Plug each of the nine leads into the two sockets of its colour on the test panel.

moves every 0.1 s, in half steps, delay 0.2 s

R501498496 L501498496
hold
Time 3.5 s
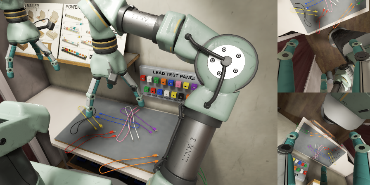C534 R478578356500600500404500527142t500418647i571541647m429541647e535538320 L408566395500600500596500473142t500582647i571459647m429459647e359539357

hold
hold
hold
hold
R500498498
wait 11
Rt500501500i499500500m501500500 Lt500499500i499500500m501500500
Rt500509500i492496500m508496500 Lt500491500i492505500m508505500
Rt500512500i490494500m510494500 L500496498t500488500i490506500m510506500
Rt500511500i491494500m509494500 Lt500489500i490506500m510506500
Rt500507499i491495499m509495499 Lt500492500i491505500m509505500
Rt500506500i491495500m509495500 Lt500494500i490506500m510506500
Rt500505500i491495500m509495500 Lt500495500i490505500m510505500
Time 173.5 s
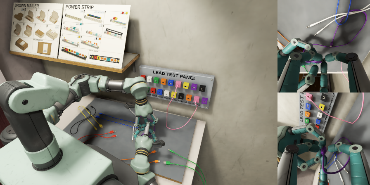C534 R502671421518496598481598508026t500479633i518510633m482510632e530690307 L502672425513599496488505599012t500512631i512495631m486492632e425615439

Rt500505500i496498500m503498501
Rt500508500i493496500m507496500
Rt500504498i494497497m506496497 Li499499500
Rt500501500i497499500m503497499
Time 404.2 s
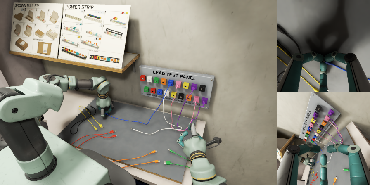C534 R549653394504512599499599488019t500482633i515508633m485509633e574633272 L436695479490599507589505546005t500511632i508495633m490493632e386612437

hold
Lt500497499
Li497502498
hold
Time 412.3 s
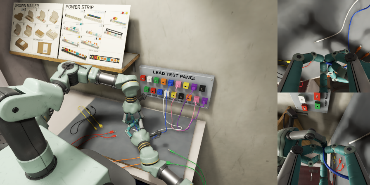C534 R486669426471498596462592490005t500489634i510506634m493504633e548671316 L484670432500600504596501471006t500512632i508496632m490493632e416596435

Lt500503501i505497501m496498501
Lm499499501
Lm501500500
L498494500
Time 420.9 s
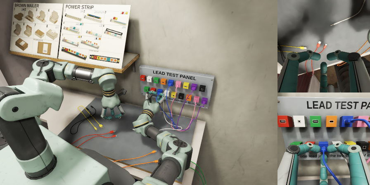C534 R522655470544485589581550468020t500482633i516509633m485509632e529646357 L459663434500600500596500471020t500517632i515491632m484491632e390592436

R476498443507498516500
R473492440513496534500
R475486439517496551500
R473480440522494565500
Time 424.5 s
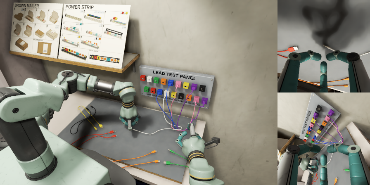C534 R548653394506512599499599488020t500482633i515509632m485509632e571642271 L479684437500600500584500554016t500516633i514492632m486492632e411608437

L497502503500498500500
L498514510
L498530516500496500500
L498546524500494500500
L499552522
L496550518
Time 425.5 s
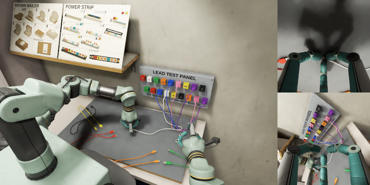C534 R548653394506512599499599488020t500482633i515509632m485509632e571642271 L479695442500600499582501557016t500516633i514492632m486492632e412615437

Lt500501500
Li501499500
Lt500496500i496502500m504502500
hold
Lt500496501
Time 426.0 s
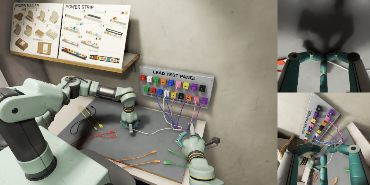C534 R548653394506512599499599488020t500482633i515509632m485509632e571642271 L480695442500600500582500557016t500516632i514492632m486492632e412616437

Lt500496501i496502501m504502501
Lt500496501i496502501m504502501
Lt500496500i496503500m504503500
Lt500495500i496503500m504503500
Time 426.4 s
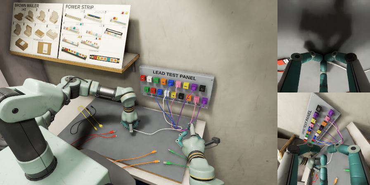C534 R548653394506512599499599488020t500482633i515509632m485509632e571642271 L480695442501600500582500557007t500511632i510494632m490494632e412616437

Lt500500499i499500500m500501500
Lt500498498i497502497m503502497
Lt500497497i496503496m505503496
Lt500497498i496502497m504502497
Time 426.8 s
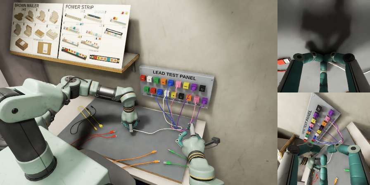C534 R548653394506512599499599488020t500482633i515509632m485509632e571642271 L480695442501600500582500557001t500508633i507496633m492495633e412615437

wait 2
L496500499
L496496499
L496484499
R496496499 L499470496500504500500
R485498501500498500500 L507448487500514500500
R472500504500496500500 L518430477500528498500
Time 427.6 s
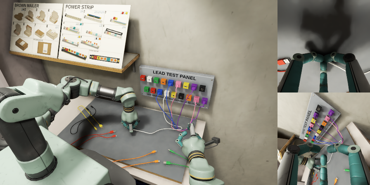C534 R548653394506512599499599488020t500482633i515509632m485509632e571642271 L479695442500600500582500557000t500508632i507496632m493495632e412615437

R448506513500492500500 L529414462499546498500
R426510520500488500500 L540408452497562495500
R404514525502486500500 L548410441495572495500
R393516527502484500500 L554420435495576495500
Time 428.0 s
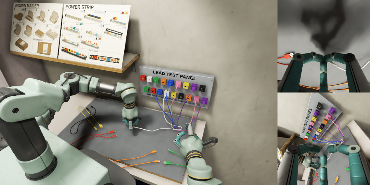C534 R544653395504512599499599488020t500482633i515509632m485509632e571643272 L482686439501600500588500547000t500508632i507496632m493495632e413609436

R387518527502484500500 L562438428493576494500
R387516529502484499500 L563458430493576496500
R385518529502484499500 L551476458493570496500
R387516529502484500500 L534488494495562497500
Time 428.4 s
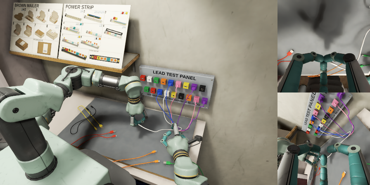C534 R529656399496511599500599489020t500482633i515509632m485509632e569650282 L491673429503600496600498508000t500508632i507496632m493495632e420601434

R389516528502484500500 L515496524497544497500
R395514527502484500500 L500500537498528500500
R415512521502488499500 L495500530498514500500
R439508515502492499500 L494498517
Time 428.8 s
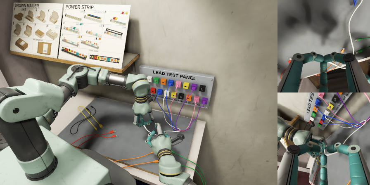C534 R511659404487510599501600490020t500482633i515509632m485509632e564658293 L498670426502600492596496474000t500508632i507496632m493495632e427599432

R464504506
hold
R494498499500498500500
hold
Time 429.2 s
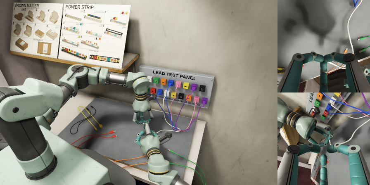C534 R500661407482509598502600491020t500482633i515509632m485509632e560663300 L497671430502600491595496468000t500508632i507496632m493495632e427599432

hold
R498498500
R497498503501500496500
R498500510498498489500
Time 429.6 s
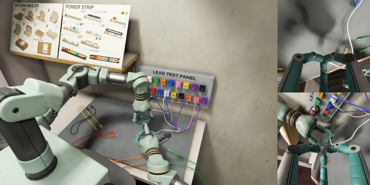C534 R499661407481509598502600491020t500482633i515509632m485509632e559663301 L497671430502600491595496468000t500508632i507496632m493495632e427599432

R500504518499496479500
R500508527497494469500
R500512535494492462500
R501510539495490458500
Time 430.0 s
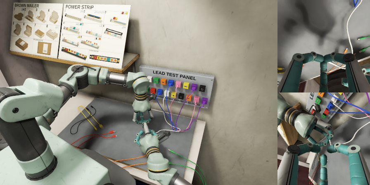C534 R499662409481511598508599491020t500482633i515509632m485509632e560662302 L497671430502600491595496468000t500508632i507496632m493495632e427599432

R499512541494492462500
R499514541495492468500
R497516540497496477500
R495516540
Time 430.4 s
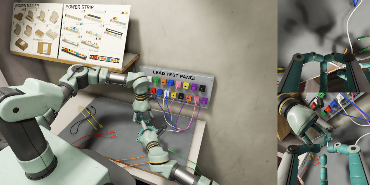C534 R499664415479517596530595489020t500482633i515509632m485509632e562655310 L497671430502600491595496468000t500508632i507496632m493495632e427599432

R494518536
R495514532
R496512526
R496508518
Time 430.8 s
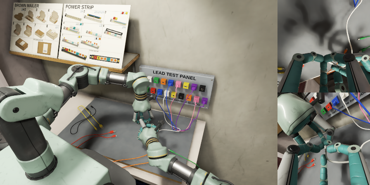C534 R499667421479520596537592489020t500482633i515509632m485509632e561652316 L497671430502600491595496468000t500508632i507496632m493495632e427599432

R495504511
hold
hold
hold
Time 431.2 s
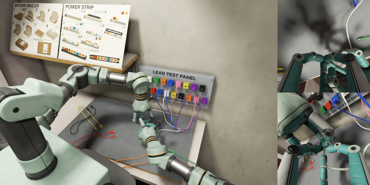C534 R498669425479520596537592489020t500482633i515509632m485509632e560653318 L497671430502600491595496468000t500508632i507496632m493495632e427599432

Rt500505500i496497500m504498500
hold
Rt500505500i496497500m504497500
Rt500504500i496498500m504497500
Rt500504500i496498500m504497500
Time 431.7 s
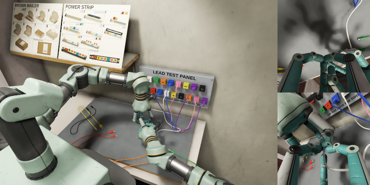C534 R498669425479520596537592489013t500486633i513507633m487508632e560653319 L497671430502600491595496468000t500508632i507496632m493495632e427599432

Rt500504500i495498500m504498500
Rt500500499i499500500m501500500
Rt500505496i492495494m508496494
Rt500511491i485491486m515491486 L499498498
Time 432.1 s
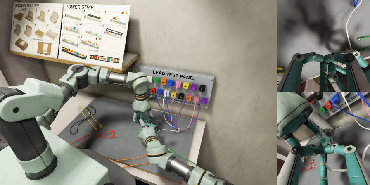C534 R498669425479520596537592489005t500490633i509505633m491505633e560653319 L497671430502600491595496468000t500508632i507496632m493495632e427599432

Rt500515488i480489480m519489481
Rt500514489i481489481
Rt500512491i483490484m517490485
Rt500509494i486492488m513492489
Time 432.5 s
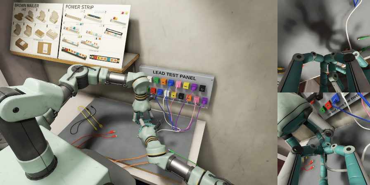C534 R498669425479520596537592489003t500491632i508505632m492505632e559653319 L497671430502600491595496468000t500508632i507496632m493495632e427599432

hold
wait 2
Lt500498499i497502499m503502498
Lt500499500i499501500m501501500
Lt500501500i501500500m499500500
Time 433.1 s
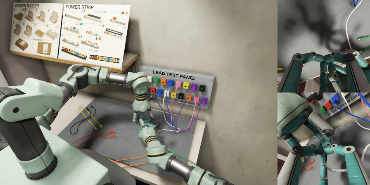C534 R498669425479520596537592489003t500491632i508505632m492505632e559653319 L497671430502600491595496468000t500508632i507496632m493495632e427599432

Lt500502500i502499500m498499500
Lt500504500i503498500m497498500
Lt500505500i504497500m496498500
Lt500507500i506497500m493496500
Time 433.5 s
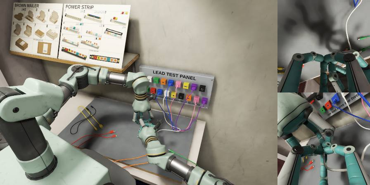C534 R498669425479520596537592489003t500491632i508505632m492505632e559653319 L497671430502600491595496468002t500508632i508496632m492495632e427599432

Li505497500m495497500
hold
hold
hold
